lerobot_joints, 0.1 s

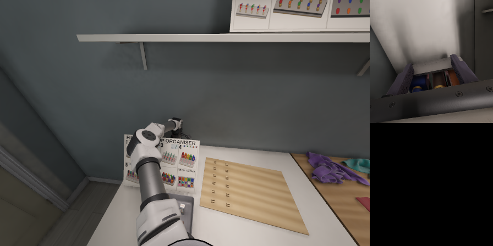R joints -35 96 124 58 65 66 77, 882 123 47, 0 -1 -100, -100 3 0, 72. Torso joints 682. Base. Camera 258 8 712, 82 8 -57, 10 -99 0
{"j1.pos": -35.3, "j2.pos": 96.3, "j3.pos": 123.6, "j4.pos": 58.0, "j5.pos": 64.6, "j6.pos": 65.9, "j7.pos": 76.7, "grip.pos": 65, "t1.pos": 682.5, "forward.pos": 0.0, "left.pos": 0.0, "turn_left.pos": 0.0}

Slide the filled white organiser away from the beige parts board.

{"j1.pos": -34.7, "j2.pos": 97.3, "j3.pos": 123.6, "j4.pos": 59.3, "j5.pos": 64.8, "j6.pos": 66.1, "j7.pos": 74.5, "grip.pos": 100, "t1.pos": 682.5, "forward.pos": 0.0, "left.pos": 0.1, "turn_left.pos": 0.0}
